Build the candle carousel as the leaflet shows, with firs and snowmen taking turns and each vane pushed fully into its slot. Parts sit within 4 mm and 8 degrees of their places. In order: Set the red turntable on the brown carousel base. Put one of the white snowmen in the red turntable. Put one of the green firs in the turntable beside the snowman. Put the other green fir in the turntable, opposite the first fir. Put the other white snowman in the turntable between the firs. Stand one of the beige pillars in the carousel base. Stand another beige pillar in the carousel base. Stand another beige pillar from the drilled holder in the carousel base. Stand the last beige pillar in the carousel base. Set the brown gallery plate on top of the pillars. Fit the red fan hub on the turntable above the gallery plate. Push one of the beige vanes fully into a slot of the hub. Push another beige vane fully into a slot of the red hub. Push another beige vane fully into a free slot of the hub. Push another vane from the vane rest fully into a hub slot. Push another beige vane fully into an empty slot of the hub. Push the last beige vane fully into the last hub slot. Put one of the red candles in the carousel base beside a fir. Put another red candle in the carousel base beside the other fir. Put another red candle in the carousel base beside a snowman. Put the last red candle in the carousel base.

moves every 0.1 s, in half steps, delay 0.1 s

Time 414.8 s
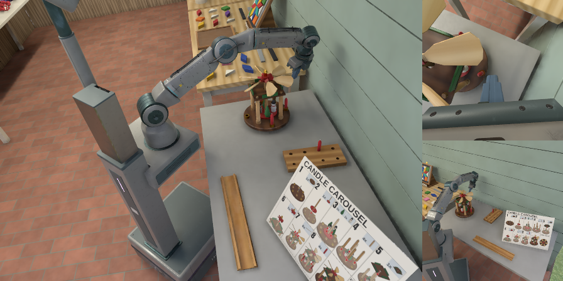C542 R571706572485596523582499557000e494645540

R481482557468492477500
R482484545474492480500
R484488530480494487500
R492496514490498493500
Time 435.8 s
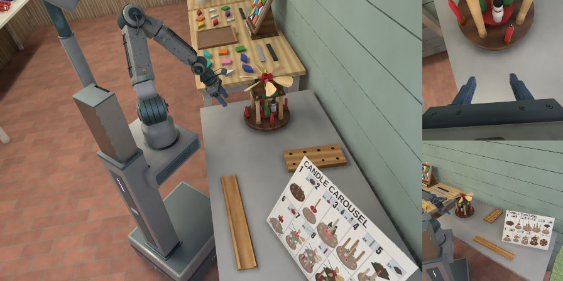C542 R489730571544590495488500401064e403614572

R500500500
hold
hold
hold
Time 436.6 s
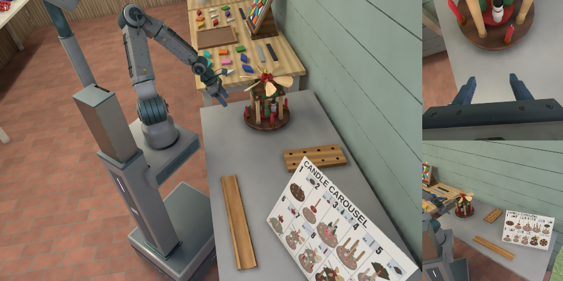C542 R489730571544590495489500401064e403614572

hold
hold
hold
hold
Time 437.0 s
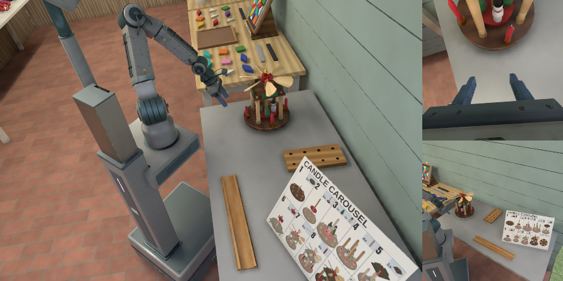C542 R489730571544590495489500401064e403614572

done
